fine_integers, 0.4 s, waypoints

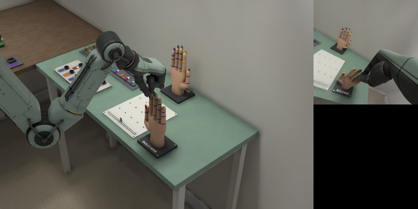R 602 -16 259, 7 2 -100, 99 12 8, 0, tips 19 47 149, 22 63 151, 8 54 78, -13 51 69. Base. Camera 159 -1067 1066, 32 73 -60, 91 -41 0
60198,-1641,25926,20574,23209,1029,0,1916,4703,14880,2222,6288,15054,824,5371,7778,-1349,5060,6939,0,0,0

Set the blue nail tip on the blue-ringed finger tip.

63205,-2221,25263,20555,23140,1054,37,2033,5551,14624,2332,5636,14836,824,5373,7769,-1344,4967,6985,-69,0,9
